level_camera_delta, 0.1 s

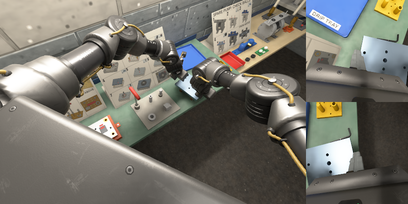R 284 670 462, 38 87 31, 67 -3 -74, 0. L 163 670 587, 34 87 37, 70 3 -72, 0. Base. Head 25 58. Camera 731, 0 85 52, 100 0 0

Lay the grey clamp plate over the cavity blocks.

R490471504503499502500 L509472487498502497500 B500500500 E499500
